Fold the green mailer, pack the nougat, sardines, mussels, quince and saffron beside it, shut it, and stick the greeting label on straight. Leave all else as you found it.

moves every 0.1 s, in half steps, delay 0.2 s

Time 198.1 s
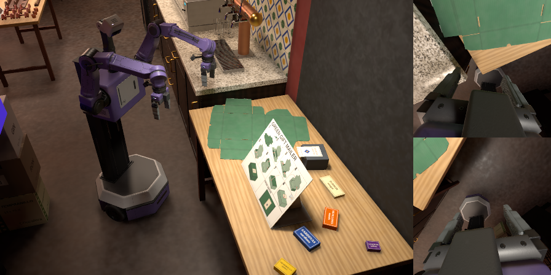C539 R436762624500600499458499409094e356696644 L494767711500600500458500409094e423703753

hold
R500496500 L500496500
R500488500e500488500 L500488500e500488500
R500476500e500476500 L500476500e500476500
R500464500e500462500 L500464500e500460500
R498452501e500454500 L498452501e500454500
R500442500e498450501 L500440500e500450500
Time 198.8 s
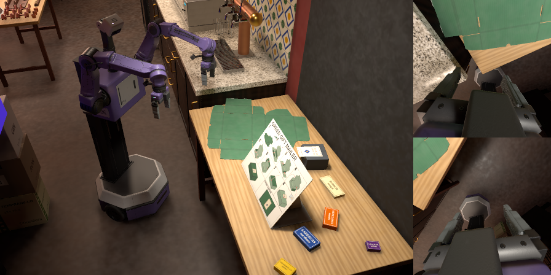C539 R437760624500600499458499409094e356694644 L495765711500600500458500409094e423701753

R500440500e498450501 L500440500e498448501
R500442500e500450500 L500442500e500450500
R500448500e500450500 L500450500e500450500
R500450500e500450500 L500450500e500450500
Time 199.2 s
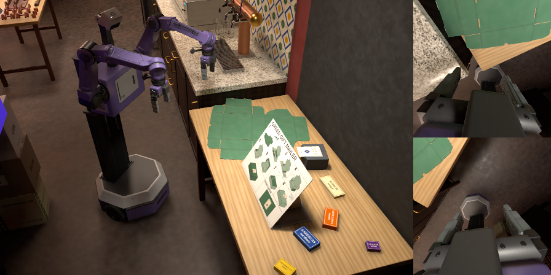C539 R437751624500600499458499409094e355686644 L495756711500600500458500409094e423692753

R500450500e500450500 L500450500e500450500
R500448500e500450500 L500448500e500450500
R498450501e500450500 L500450500e500450500
R498450501e500450500 L500450500e500450500
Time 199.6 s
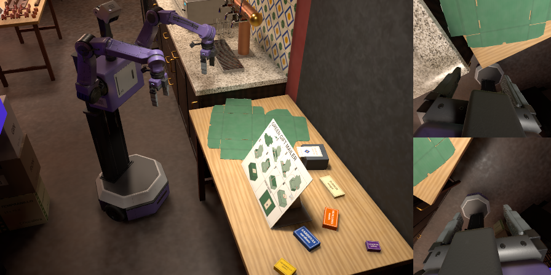C539 R436741624500600499458499409094e355677644 L495747711500600500458500409094e423684753

R500454500e500450500 L500452500e500450500
R500452500e500450500 L500450500e500450500
R500452500e500450500 L500452500e500450500
R500448500e500450500 L498448501e500450500
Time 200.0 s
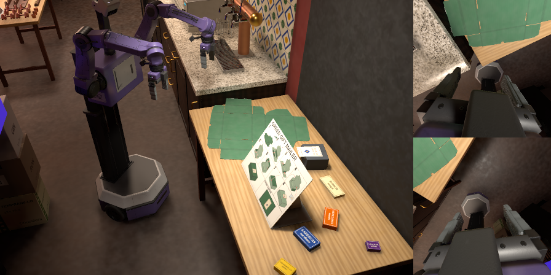C539 R436732624500600499458499409094e355668644 L495738711500600500458500409094e423675753

R500450500e500450500 L498450501e500450500
R500450500e500450500 L498450501e500450500
R500452500e500450500 L500454500e500450500
R500452500e500450500 L500452500e500450500
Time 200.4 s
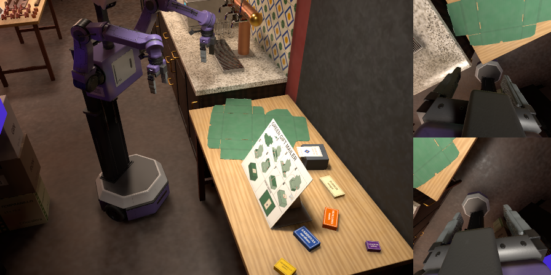C539 R436723624500600499458499409094e355659644 L494729711500600500458500409094e423666753

R500454500e500450500 L500454500e500450500
R500464500e502450499 L500462500e502452499
R500476500e502464499 L500476500e502464499
hold
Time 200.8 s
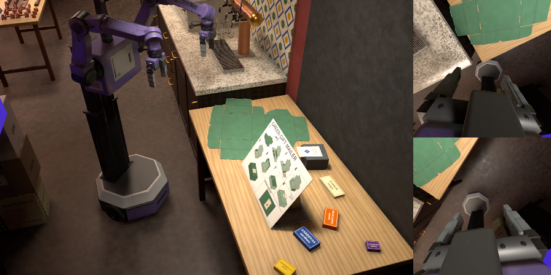C539 R437715624500600499458499409094e355650644 L494720711500600500458500409094e423657753

R500496500
hold
hold
hold
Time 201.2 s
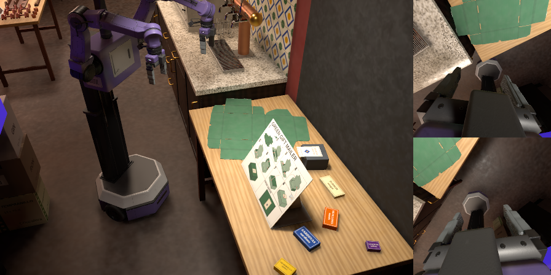C539 R436712624500600499458499409094e356646644 L494718711500600500458500409094e423652753

B501500499
B505500493
B512500482
B521499470
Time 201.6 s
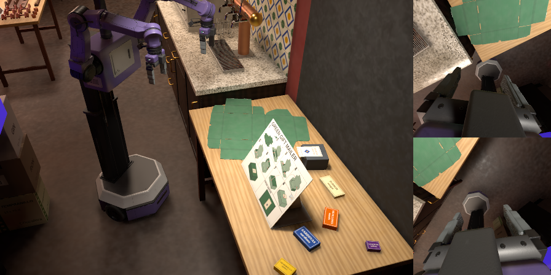C539 R436712624500600499458499409094e356646644 L495717710500600500458500409094e423652753

R504502492 L504502492 B529499459
B536498449
B541498440
R499500496 L500500494 B547497433
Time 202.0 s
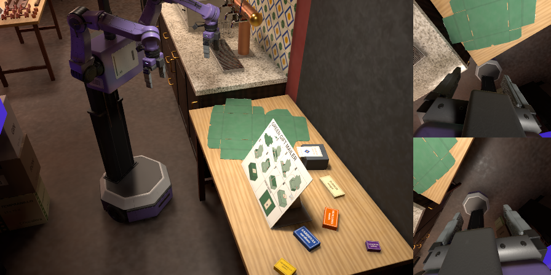C539 R435712612500600499450499413094e357646640 L501717693500600500450500413094e432652744

B551497427
B555496422
L499500494 B557496419
R498502496e495502494 B558495417
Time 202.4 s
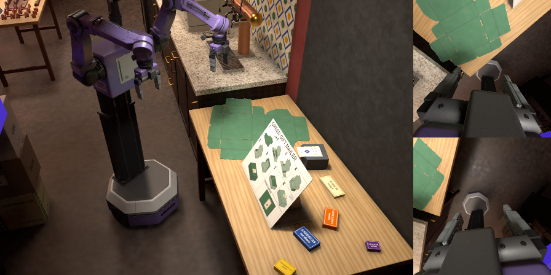C539 R430712587500600499434499425094e358646630 L511717653500600500434500425094e452652718

B557495418
B556496421
B554496426
R499498504 B550496429
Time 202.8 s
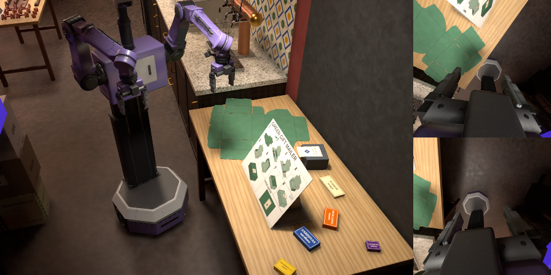C539 R417712558499600500418499443094e356646618 L511718602500600500418500443094e469653681

B544497436
B538498447
R499498504 L499498506 B532498456
B525499464
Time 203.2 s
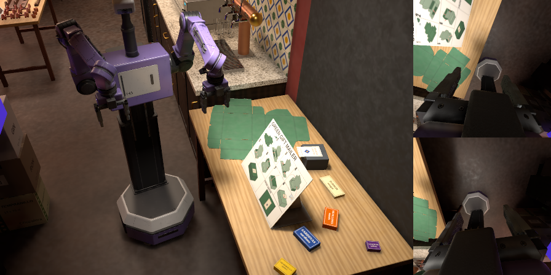C539 R401712537500600500408500460094e353646607 L502718562500600500408500460094e477653646

B517499476
L503496506 B509499488
R503496506 L503496508 B503499498
L503496508 B501499506
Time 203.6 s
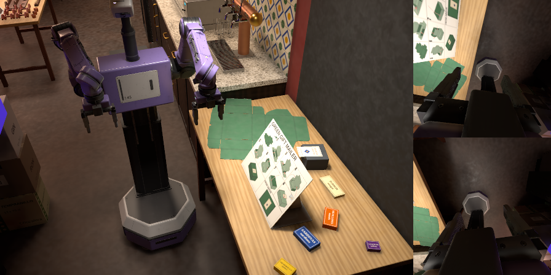C539 R392712528500600500405500469094e351646602 L495718544500600500405500469094e478653627

B502499515
B503499524
R503502496 L503502496 B504499534
R505502497 B505499542
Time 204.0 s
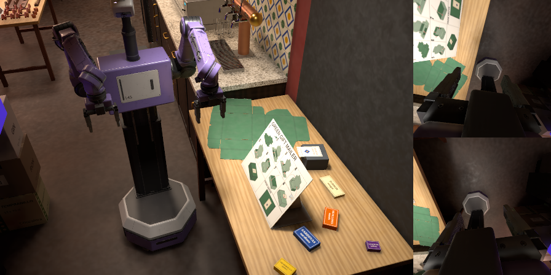C539 R396712529500600499406500466094e353646600 L499717548500600500406500466094e479652628

L504500503 B506500549
L503500505 B507500556
B508500563
R502500501 B509500569
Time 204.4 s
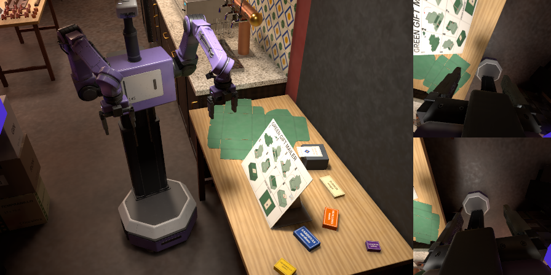C539 R413712526500600500411500455094e360646593 L513717558500600500411500455094e483652635

B509500575
L502500501 B510500579
B511500584
R501498503 B511500587
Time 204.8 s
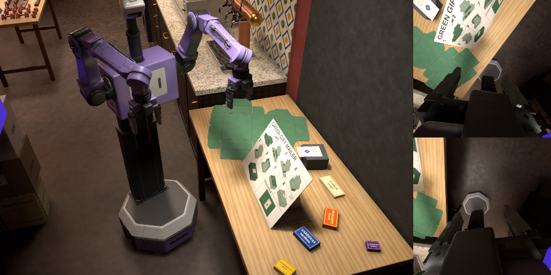C539 R440712528500600500421500438094e375646583 L531717578500600500421500438094e487652647

B511500590
R500498503 B512500590
B512500591
L500500500 B512500592
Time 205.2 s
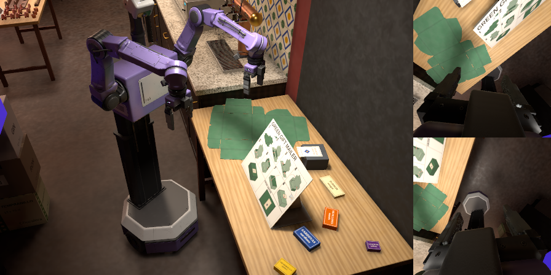C539 R472712537500600500438499421094e395646575 L548717608500600500438500421094e489652664

B511500591
B511500588
B511500584
B511500580
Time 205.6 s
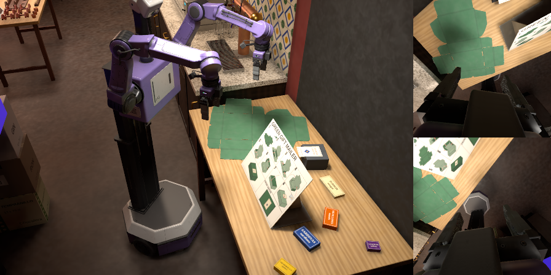C539 R502712554500600500460499409094e417646572 L558717642500600500459500409094e486652681

B510500576
B509500571
B508500564
R497500499 B508500557
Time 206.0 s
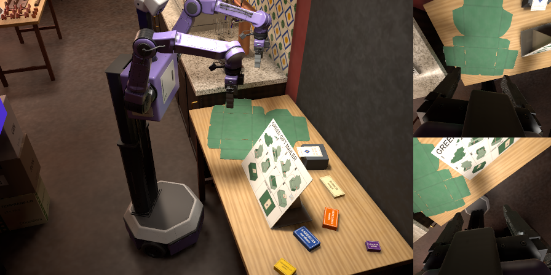C539 R523712575500600499480499402094e438646574 L559717672500600500480500402094e481652696

L497498499 B507500549
B506500542
L501500496 B504500533
B503499524
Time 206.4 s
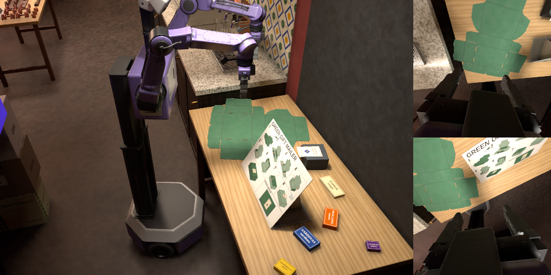C539 R535712592500600499495499400094e452646578 L556717694500600500495500400094e474652705

R498498498 B502499514
R497498496 L499498496
hold
hold
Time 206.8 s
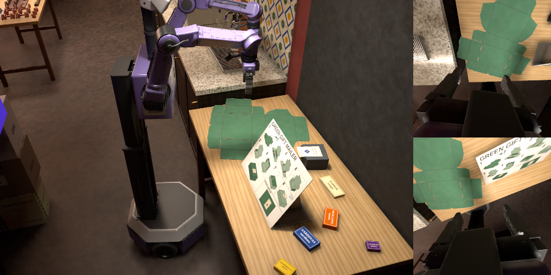C539 R539712600500600499502499400094e458646581 L554717703500600500502500400094e471652709

hold
hold
hold
B500500500 E501502
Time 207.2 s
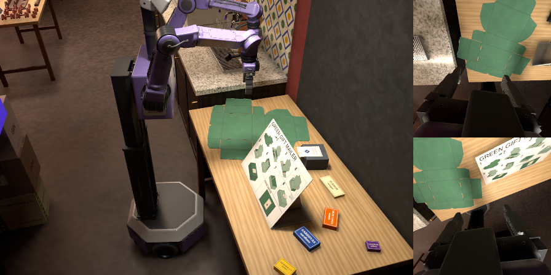C539 R539712599500600500502500400094e458646581 L554717702500600500502500400094e471653709

E512518
E530542
E544562
E544562
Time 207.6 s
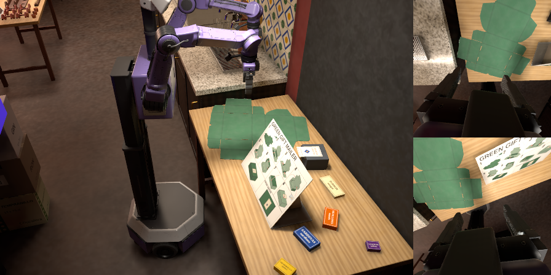C539 R539712599500600499502499400094e458646581 L554717702500600500502500400094e471653709

E530543
hold
hold
hold
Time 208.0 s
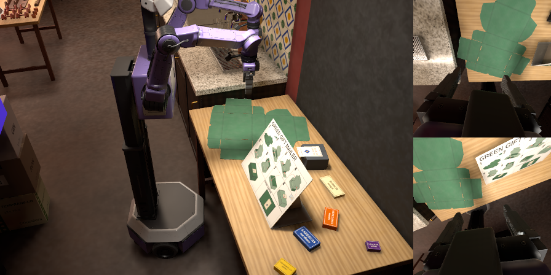C539 R539712599500600499502499400094e458646581 L554717702500600500502500400094e471653709

hold
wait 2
R464508513488506502500e499506436 L474520514504512500500
R430512527476512500500e495510406 L448540525506524498497
R399512538466518497500e491512406 L421556537508536498500
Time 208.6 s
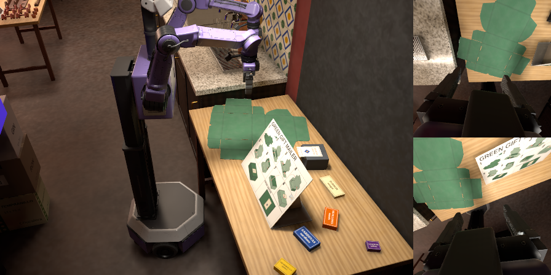C539 R539712599500600499502499400094e458646581 L554717702500600500502500400094e471653709

R387508542460520493500e491508450 L411560539510540496500
R393516544462518495500e494502488 L413560541510540498500
R411524545468512499500e498496516 L423558539508534500500e449496581
R429532541474508504500e502494530 L435552533508530500500e466526645
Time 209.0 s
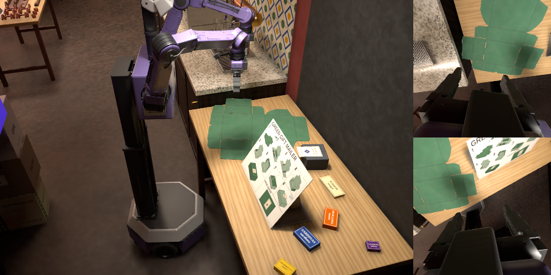C539 R525714604500598482492482402094e456648567 L543726707502600504484505401091e462648713

R449552543484498506500e532504521 L438552531508532498497e475560694
R469580552492486508500e576526501 L429558537510536498500e475596706
R493604554504474512500e608546488 L428570531508540496500e481618684
R515618552512468514500e616558490 L436586511506542496500e494626646
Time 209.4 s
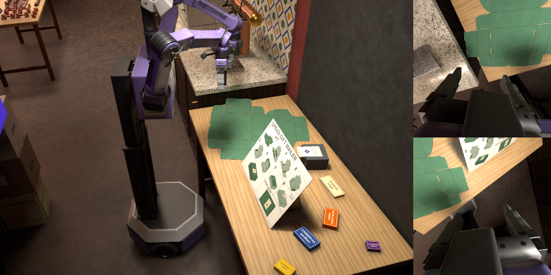C539 R511719612500594465487466407094e457647570 L530736713504600509464510407088e454651734

R531624547518464514500e608564496 L462596481502538496495e522614598
R539624545522460514500e602570502 L493598452496530498500e555582547
R539624545522460514500e594574504 L511598434492526500497e574550507
R539624547522460514500e588582507 L511600428490528500500e578530485
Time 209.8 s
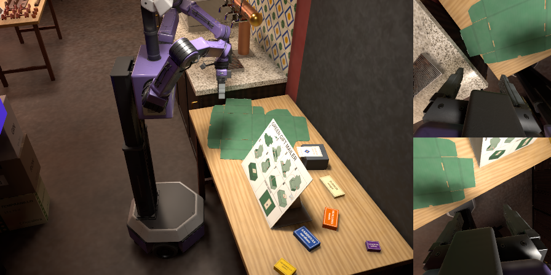C539 R512739621498595469506469405094e476656569 L519750716509599511442514420083e453672762

R539624547520468510500e582584515 L499600436492534500500e568526481
R543620551520476506500e572584521 L483596450496540500500e556530487
R547616553518490498500e562580531 L473588464498544500500e546532493
R553614555516504492500e551574541 L464584473500544500500e536534497
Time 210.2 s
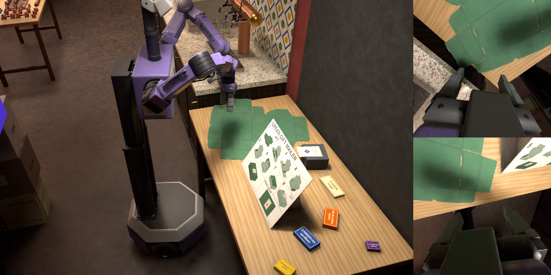C539 R519761630495598480530482406094e492670571 L520767704511599505429511431080e466679762

R559610557514518488500e543568551 L462580479502544500497e534532497
R563608559514530484500e535564559 L458578481502544500500
R567606559512536480500e529564564 L460578481502546500500
R567606559512540478500e523566568 L460578481502546500500
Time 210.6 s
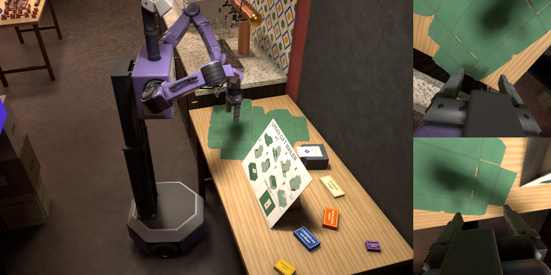C539 R527781639497599489531490405094e502684578 L515783699512599502413511452077e474685760

R569606559512540478500e517570572 L460578481502546500500
R569606559512540478500e511576574 L460576481502544500500
R557586547510532482500 L458576481502544500497
R534550527506520488500 L458576481504544498500
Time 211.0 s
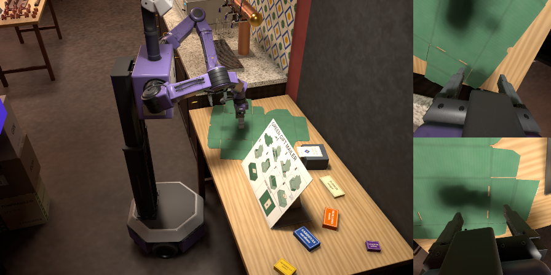C539 R539800650506600495507495400094e507696590 L508797695512599501403512478077e481691758

L466562483502536498500
R504500500502502496500 L480536490500522500500
R502498498 L492512496500508500500
hold
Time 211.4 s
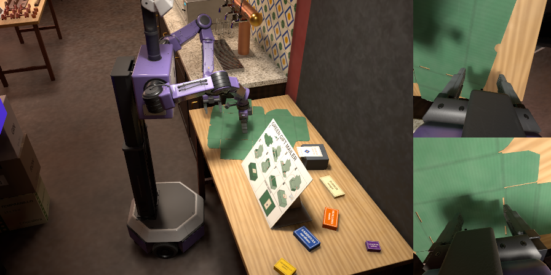C539 R546811656513599498492499400094e508705599 L501810692512599500401512505074e488699754

R502500500
hold
hold
hold
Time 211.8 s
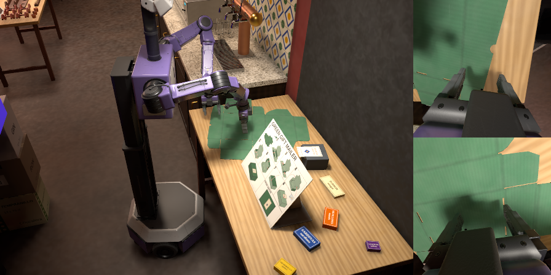C539 R546811656514599499492500400094e508704598 L500812692512599499401512508074e489700753

R508518500500502500500 L504506500
R514536500 L508512500
R514546500 L512518502500502500500
R508540500 L512518502
R502530500 L512518502
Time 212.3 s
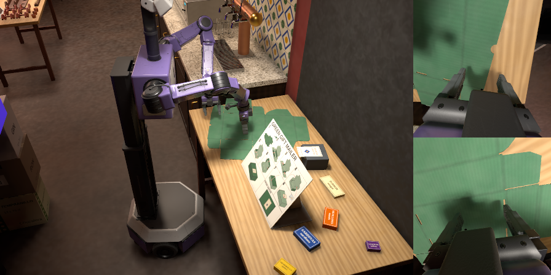C539 R547814656514599499491500400094e508707599 L500813692512599499401512508074e490700753

R498522500 L510516500
R500516498 L508510500
R500512498
R500514500
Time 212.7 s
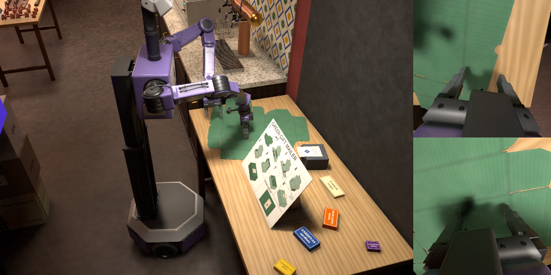C539 R548820656514599499491500400094e508712601 L503816692512599499401512509074e491702752

R500518500 L500500500
hold
hold
hold
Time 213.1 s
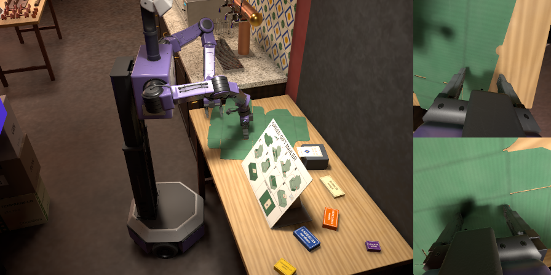C539 R548820656514599499491500400094e508713602 L503816692512599499401512509074e491702752

hold
hold
L504500500
L506502500
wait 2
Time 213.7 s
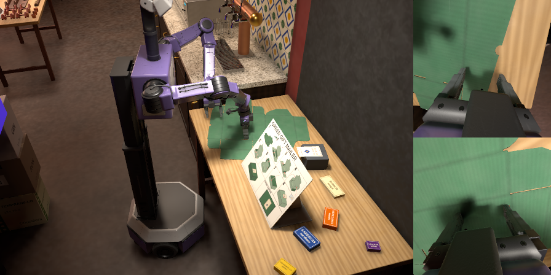C539 R548821656514599499491500400094e508713602 L503816692512599499401512509074e491702752

hold
R500520500 L506512500
R500522500 L508522500
L510526498
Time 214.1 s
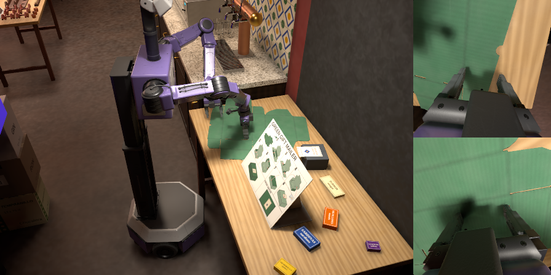C539 R548821656514599499491500400094e508713602 L503816692512599499401512509074e491702752

L510522498
L516514498e504512498
L522508500500502502500
L522504500500500504500
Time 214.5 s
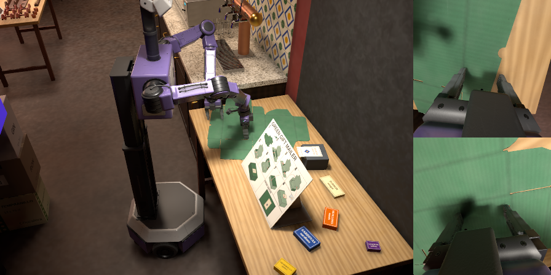C539 R548821656514599499491500400094e508713602 L504820692512599499401512509074e493705750

L518506500500500506500
L514512500500500510500
L514516500502500512500
L514516500502500512500
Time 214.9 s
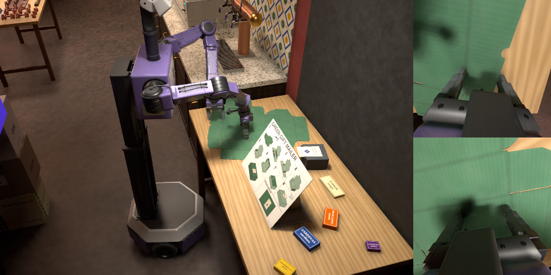C539 R548821656514599499491500400094e508713602 L506821692508600499401508509075e494705749

L514514500502500512494
L514510502502500520500
L516506502504500530500
L516502502503500540500
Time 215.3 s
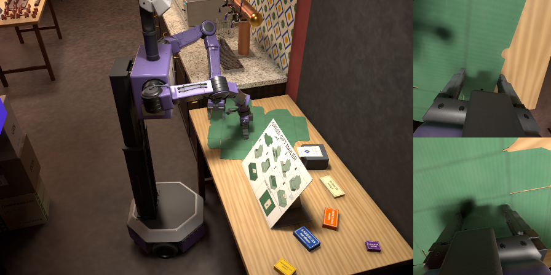C539 R548820656515599499491500400094e508713602 L506821692500600500400500510075e495704747

L518500502505498544500
L518500500505498546500
L520498500505498546500
L522498500505498546500
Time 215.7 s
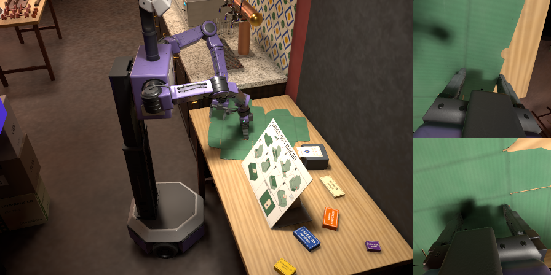C539 R548820656515599499491500400094e508713602 L506819692478598503403478510072e497704744

L518498500505498548500e523544464
L518496500503498546500
L518496500503498542500
L514496500502498522500
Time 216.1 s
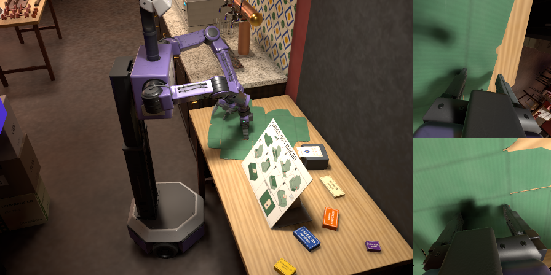C539 R548820656515599498490500400094e508713602 L508816691451587505413451509067e501709739

L508496502500498498500
L502496502498498480500
L500494504496500472500
L496498504497500466500
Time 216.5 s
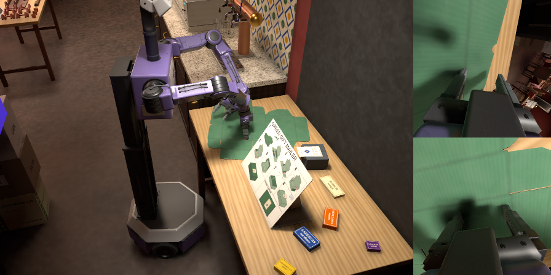C539 R548821656514599498490500400094e508713602 L509814691442581506419442508069e503713735

L496504504497500462525e475464540
L496512502497500458500
L498516500497500456500
L500518500497500456500
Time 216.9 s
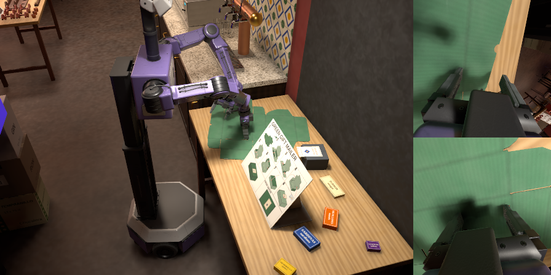C539 R548821656514599499490500400094e508713602 L508814692460592504409460508094e499706741

L502520500495500456500e488478512
Re500516498 L502524502495500456500e490486512
L504524500495502456500
L510514500495502462500
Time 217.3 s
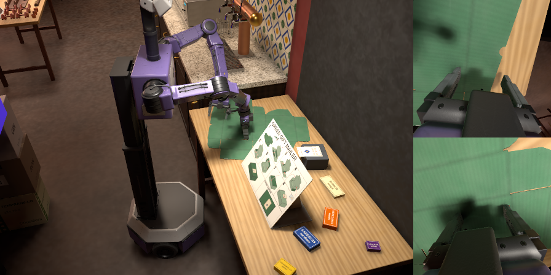C539 R548821656514599498490500400094e508713602 L507817692487599502401487509094e496701744

L518498498496502470500
L524476498496500474500
L528456496498500474500
L534440497498500474500
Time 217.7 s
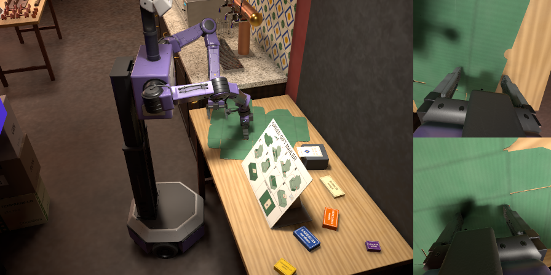C539 R548821656514599498490500400094e508713601 L508819692509600499401509510094e495700746

L544434497498500478500
L560442497498500486500
L574456495e492472496
L582476493
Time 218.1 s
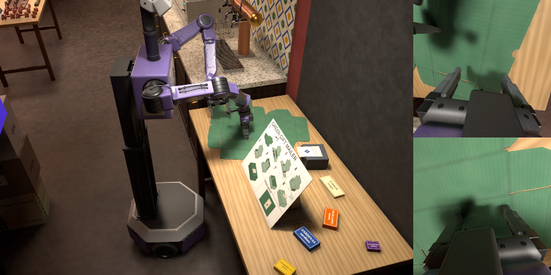C539 R548821656514599498490500400094e508713601 L514808691524597498403524509094e491695749

L584492493
L578506493
L568514495
L554522497
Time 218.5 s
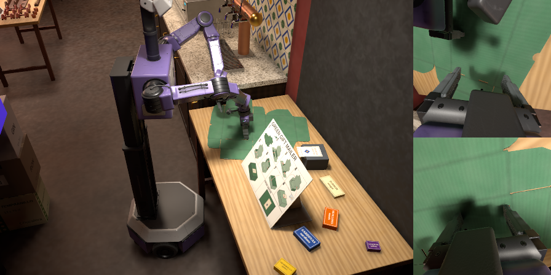C539 R548821656514599498490500400094e508713601 L528803690526597498404526509094e491691747

L544524499
L528518498
hold
L506504500
